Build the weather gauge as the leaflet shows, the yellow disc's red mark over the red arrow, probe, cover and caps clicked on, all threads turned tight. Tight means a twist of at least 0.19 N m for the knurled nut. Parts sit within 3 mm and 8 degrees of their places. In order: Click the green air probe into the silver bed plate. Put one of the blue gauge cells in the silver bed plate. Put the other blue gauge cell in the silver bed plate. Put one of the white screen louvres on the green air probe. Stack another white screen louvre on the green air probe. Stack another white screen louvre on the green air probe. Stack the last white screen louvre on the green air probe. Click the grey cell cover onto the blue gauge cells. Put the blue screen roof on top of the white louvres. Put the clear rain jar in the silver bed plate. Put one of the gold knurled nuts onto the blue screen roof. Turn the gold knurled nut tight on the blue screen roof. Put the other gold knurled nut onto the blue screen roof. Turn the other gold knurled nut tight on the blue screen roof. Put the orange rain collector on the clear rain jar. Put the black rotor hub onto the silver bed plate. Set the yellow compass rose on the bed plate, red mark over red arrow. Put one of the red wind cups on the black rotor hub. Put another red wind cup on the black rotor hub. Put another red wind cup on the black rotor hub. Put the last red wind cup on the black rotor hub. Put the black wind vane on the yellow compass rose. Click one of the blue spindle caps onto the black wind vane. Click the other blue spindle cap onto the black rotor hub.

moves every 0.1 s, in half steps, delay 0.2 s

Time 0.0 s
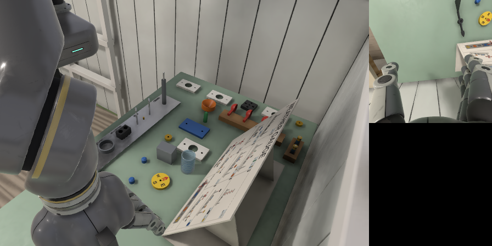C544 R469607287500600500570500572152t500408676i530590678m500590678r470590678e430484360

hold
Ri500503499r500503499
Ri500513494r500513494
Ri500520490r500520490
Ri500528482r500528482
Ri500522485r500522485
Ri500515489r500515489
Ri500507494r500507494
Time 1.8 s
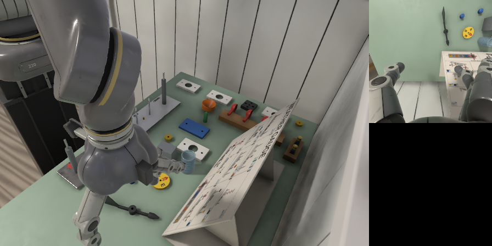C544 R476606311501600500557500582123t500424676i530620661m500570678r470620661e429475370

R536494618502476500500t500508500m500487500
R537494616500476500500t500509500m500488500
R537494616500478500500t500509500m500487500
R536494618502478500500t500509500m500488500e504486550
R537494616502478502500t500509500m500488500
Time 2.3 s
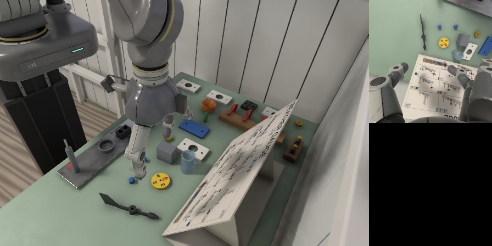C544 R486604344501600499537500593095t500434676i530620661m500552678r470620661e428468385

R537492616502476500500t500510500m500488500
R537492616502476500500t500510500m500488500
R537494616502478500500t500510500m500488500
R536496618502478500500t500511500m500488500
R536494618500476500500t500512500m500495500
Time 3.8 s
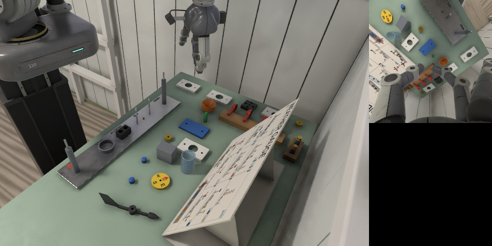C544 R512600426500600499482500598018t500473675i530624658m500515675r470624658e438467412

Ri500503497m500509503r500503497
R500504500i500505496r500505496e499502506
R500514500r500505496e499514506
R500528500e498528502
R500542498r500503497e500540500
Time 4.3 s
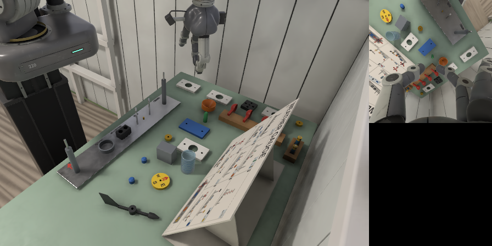C544 R512601426500600500482500598026t500474675i530621660m500524678r470621660e438467413

R500550498e504544501
R500548500e504542499
R500542502e500540500
R500542500e498540500
R500542500e500540500
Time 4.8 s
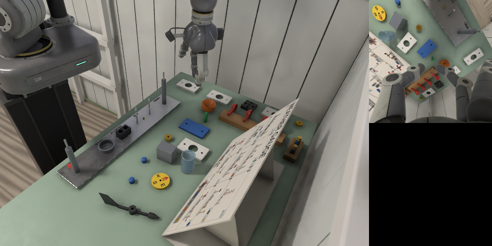C544 R512613426500600500482500598026t500474675i530624658m500524678r470625657e439478413

R500540500e498538500
R498536500e496538499
R498538500e498538500
R500538500e500538500
R500532500e496536501
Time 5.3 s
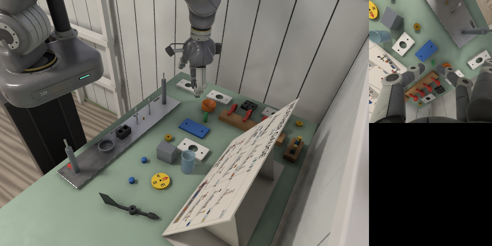C544 R512624426500600500482500598026t500474675i530624658m500524678r470625656e438489413

R500516500e490526500
Re494510501
hold
hold
hold
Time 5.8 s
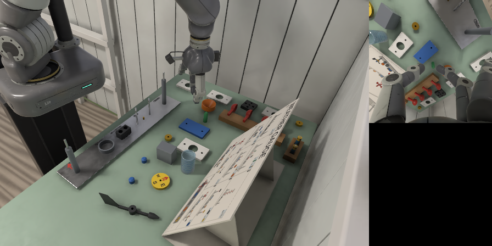C544 R512630426500600500482500598026t500474675i530624658m500524678r470625656e437497413

hold
R513510507502486500500
R528520514504470501500
R543532519506456501500
R550542525508448502500
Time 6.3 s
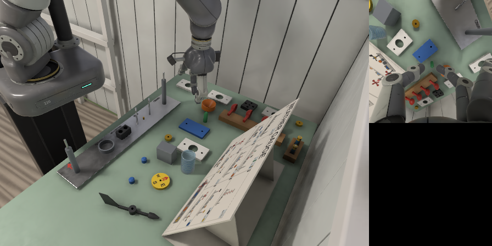C544 R514631427500600501475499597026t500474675i530624658m500524678r470625656e439498413

R541552521506458501500
R528558514504472499500
R513552507502484498500
R504538501
R500520500
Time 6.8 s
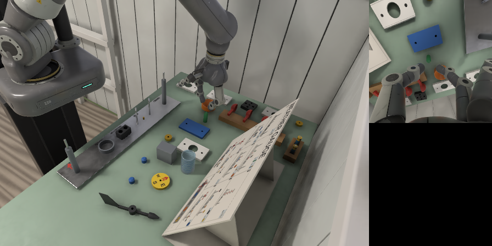C544 R524644432496600505442494581026t500474675i530624658m500524678r470625656e454509409

hold
R498500500
hold
R500502500
R500510500
R500520498
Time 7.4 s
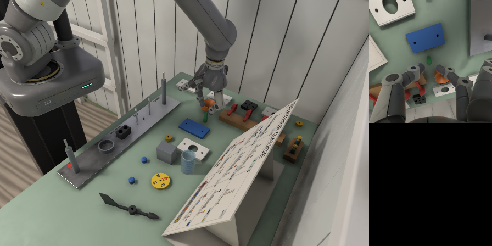C544 R524648432497600505441494581026t500474675i530624658m500524678r470625656e457512408

R500528498
R500532500
R500528500
R498522500t500503500i500501499m500496500
R500514500t500504500m500495500
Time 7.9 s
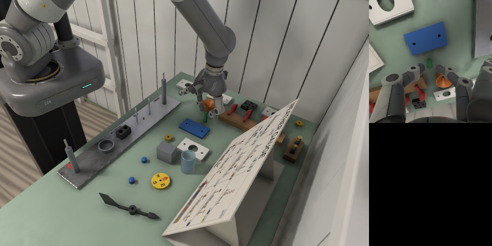C544 R524654432497600505441494581026t500474675i530624658m500524678r470625656e460515408

R500510500m500495500
Rt500504501m500496500
Rt500502500m500496499r500499501
Rt500508497i500499501m500487495r500494505
R498500500t500505500i500502498m500495500r500500501
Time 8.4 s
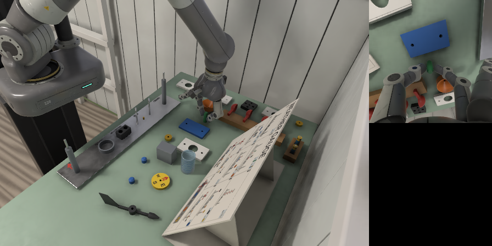C544 R524658432497600505441494581017t500478676i530623659m500519678r470625656e462517408

Rt500502500m500499500
Rt500510496i500499500m500485494r500498502
Rt500519491i500496503m500470484r500493506
Rt500524488i500493505m500464479
Ri500494505r500492506
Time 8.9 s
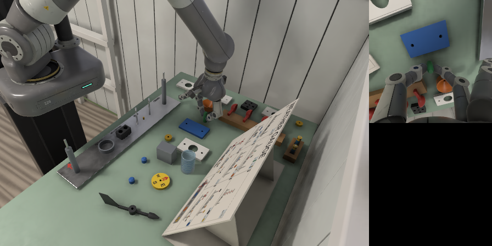C544 R524658432497600505441494581011t500481676i530621660m500515678r470623658e462517408

Rt500524489i500496503m500464480r500492506
Ri500498501r500492505
Ri500498501r500492505
Rt500523489i500498501r500492505
Ri500495503r500492505
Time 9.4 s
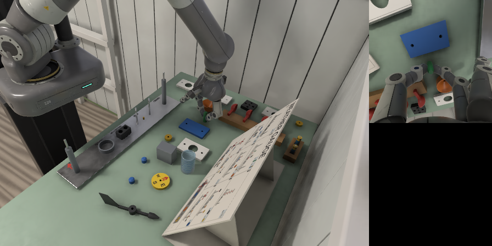C544 R524658432497600505441494581008t500482675i530610669m500514677r470611668e462517408

R500494500i500494503r500492505
R500490500
R500484500i500495502
R500478500i500495503r500499500
R498460500i500494503
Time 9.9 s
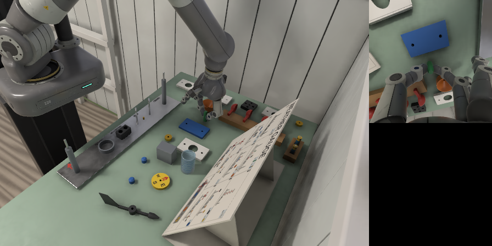C544 R524657432497600505441494581008t500482675i530603673m500514677r470600675e461516408

R496440501
R487418503r500498501e453456510
R476402505500498502500
R455400509500496502500i500498500r500497501
R436410511500494502500
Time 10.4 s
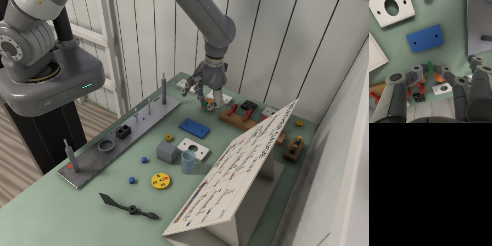C544 R523643432497600505441494581008t500482675i530596676m500514677r470598675e453508409

R417428517500492502500
R404446520500490502500
R395462523500488502500
R393472522500490502500
R404480520500490502500
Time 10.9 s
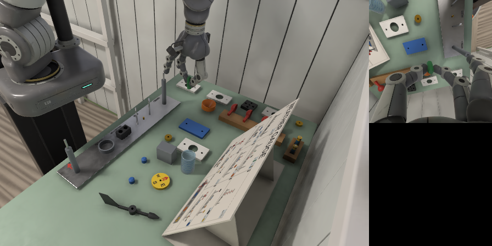C544 R504621436497600504436495576008t500482675i530594676m500514677r470595676e429493412

R419484517500492502500
R436488511501494504500
R456492507501496504500
R476498505
R493500503
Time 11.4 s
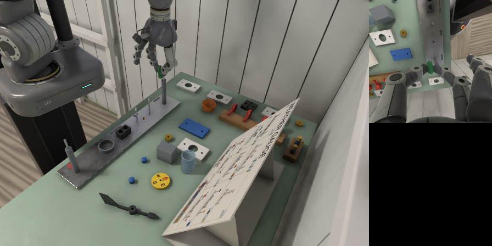C544 R479615441497600504429495571008t500482675i530594676m500514677r470595676e406486417

hold
hold
hold
B497500505
B491500514
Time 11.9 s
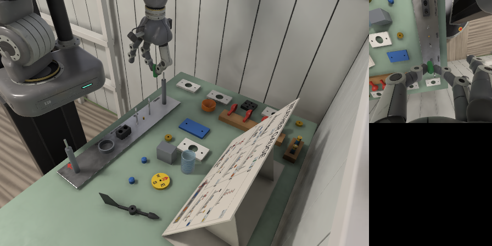C544 R476615441496600504429494570008t500482675i530594676m500514677r470595676e404485418

B485500523
R497498503 B480499532
R498500502500498498500 B475499542
B470499548
R498498502 B465498555
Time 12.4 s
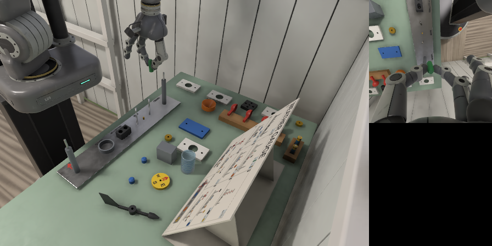C544 R471615452495600504425494565008t500482675i530594676m500514677r470595676e400485424

B460498563
B457497568
R498500502 B455497572
B453497574
B451496577
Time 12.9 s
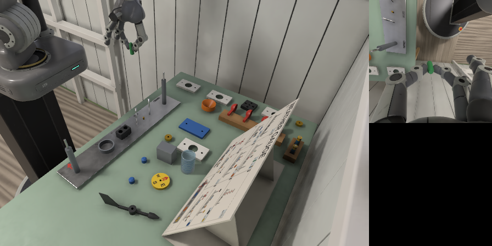C544 R447615485495600503411494546008t500482675i530594676m500514677r470595676e384485441

B450496579
B450496577
B451496576
B453497573
B456497569
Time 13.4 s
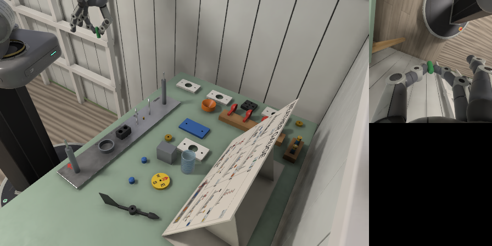C544 R404615518494600501402494517008t500482675i530594676m500514677r470595676e357485457

B459497566
B462497560
B465498554
B470498545
R502500498 B476498538
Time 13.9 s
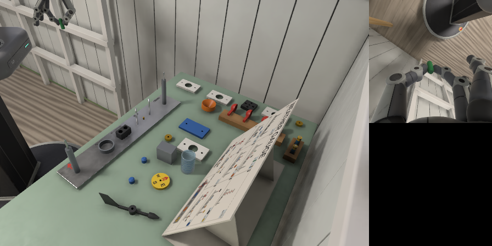C544 R359615536494600500401494490008t500482675i530594676m500514677r470595676e330485465

B482499529
B487499519
B493499511
R500500500 B500499505
B507499504
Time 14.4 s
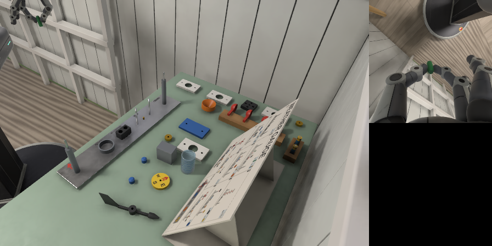C544 R336615540494600499403494477008t500482675i530594676m500514677r470595676e316485466

B516499507
B524500511
B532500515
B539500516
B546500517
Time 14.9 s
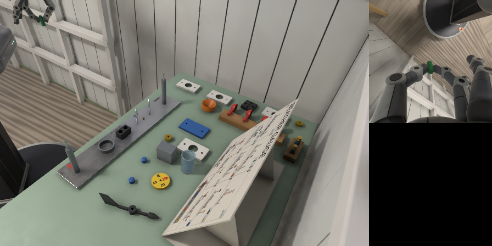C544 R340615542494600499403494476008t500482675i530594676m500514677r470595676e322485467

B552501519
B557501521
B562502520
B565502521
B567502520
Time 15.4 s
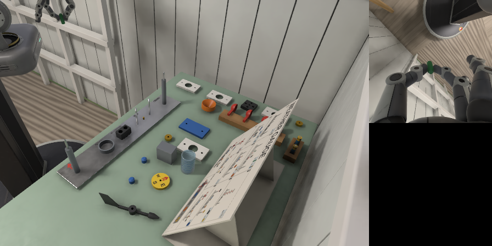C544 R361615551494600499404494471008t500482675i530594676m500514677r470595676e346485475

B568502519
B569502519
B568502518
B566502517
B562502516
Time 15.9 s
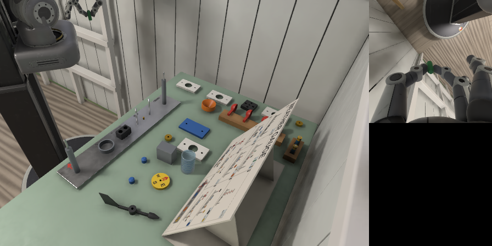C544 R390615565494600498407494464008t500482675i530594676m500514677r470595676e380485489

B558502514
B554501512
B548501510
B541501510
B534501508
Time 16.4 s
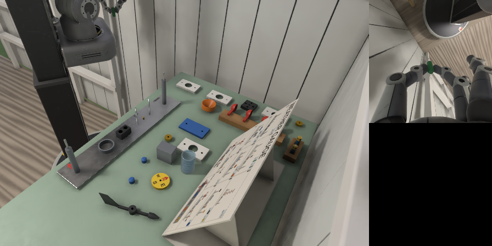C544 R415615580494600498409494458008t500482675i530594676m500514677r470595676e410485503

B526501506
B517501503
B509501501
hold
hold
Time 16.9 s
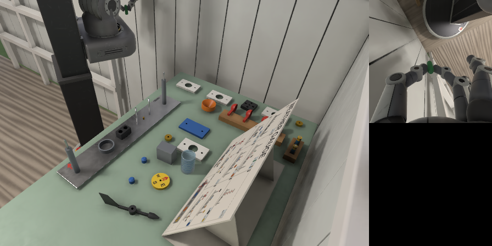C544 R427615588494600498411494456008t500482675i530594676m500514677r470595676e425485512

hold
hold
R528500496500512500500 B500500500
R557498490500526500500t500523490m500463479r500499500
R584498479500538500500
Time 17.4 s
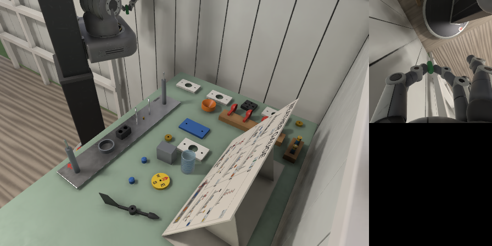C544 R428615588495600498411494456008t500482675i530594676m500514677r470595676e426485512

R601500468500548500500
R608498455500552500500
R608498445500554500500
R605498441498554500500
R605498439498554498500
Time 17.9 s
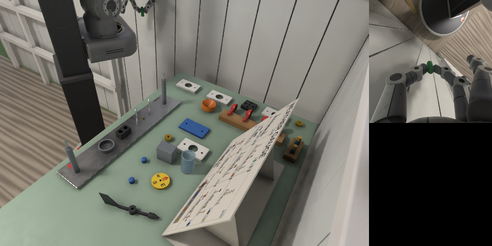C544 R451614582493600500400494492008t500482675i530594676m500514677r470594676e427485508

R602498436498556498500
R595498428498556500500
R589500419498554498500
R581500409498554498500
R570498400498556500500
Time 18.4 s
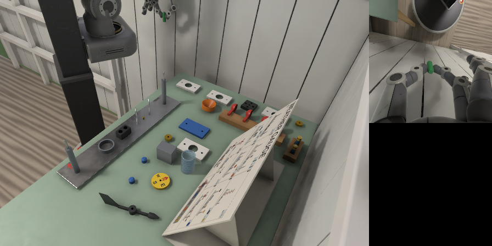C544 R480614564494600503411493545008t500482675i530594676m500514677r470594676e429485505

R563498397498556500500
R554498393498556498500
R545498387498556498500
R535498385498556500500
R529498383498556500500
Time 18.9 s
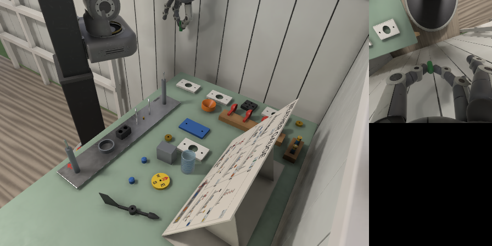C544 R500614536496600506447493584008t500482675i530594676m500514677r470594676e430485501

R519498381498556500500
R507498379498558500500
R497500379498558500500
R489500381498558500500
R478498383498558502500
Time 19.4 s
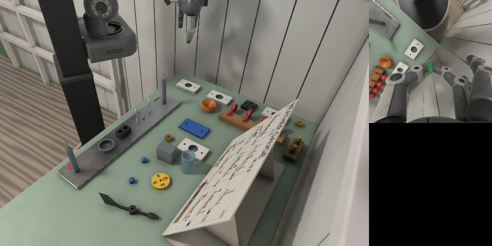C544 R507613503500600508500492600008t500482675i530594676m500514677r470594676e428484497

R470498383498558502500
R459498385496558501500
R450500389496558501500
R441506395498558500500
R435512400498558500500
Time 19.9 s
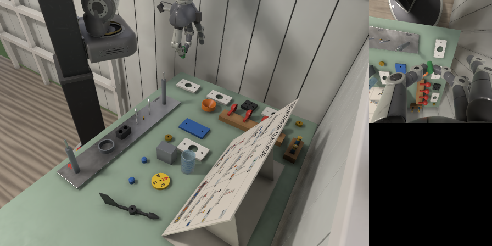C544 R500613470504600506554493584008t500482675i530594676m500514677r470594676e423484494

R428520407498558502500
R422530416498556502500
R419548428498552502500
R423566439498548502500
R438584454500540502500
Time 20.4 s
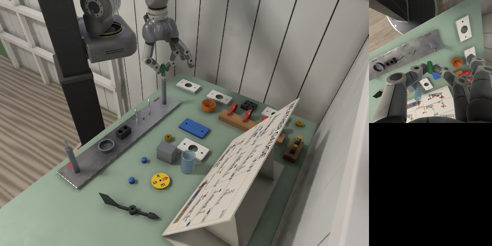C544 R481617443507600504590492542008t500482675i530594676m500514677r470594676e422485493

R454594468498530502500
R467596481498518502500
R481590492498508502500
R492574498
R498554502498500500500
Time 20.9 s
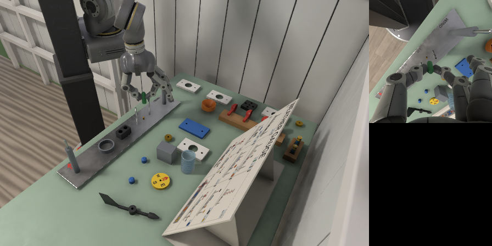C544 R465640431507600502599493509008t500482675i530594676m500514677r470594676e445488482

R500528502
hold
hold
hold
hold
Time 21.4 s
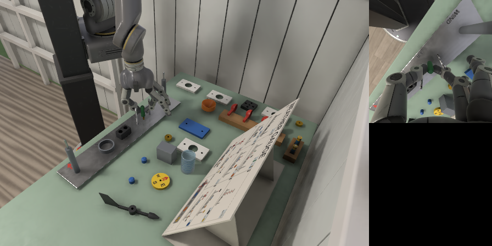C544 R464652431506600501599493508008t500482675i530594676m500514677r470594676e455494472

hold
R502500498
hold
hold
hold
R500502498502500502500
